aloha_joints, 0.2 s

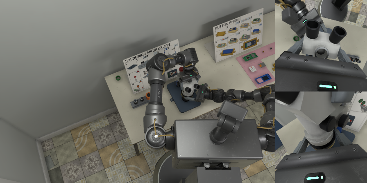R joints 60 27 -113 92 14 -3 -120, 511 23 123, 32 87 -38, 94 -34 2, 87. L joints 98 1 -119 76 -60 33 10, 513 28 228, -30 -13 -95, -38 92 0, 98. Torso joints 827. Base. Camera -236 277 1704, 43 6 -90, 1 -100 -6
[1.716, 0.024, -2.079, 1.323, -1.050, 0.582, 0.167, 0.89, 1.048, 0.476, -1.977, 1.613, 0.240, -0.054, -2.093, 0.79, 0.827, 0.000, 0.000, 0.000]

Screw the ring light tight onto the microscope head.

[1.720, 0.017, -2.083, 1.314, -1.059, 0.603, 0.160, 0.77, 1.090, 0.465, -1.995, 1.551, 0.181, 0.097, -2.086, 0.89, 0.827, 0.000, 0.000, 0.000]
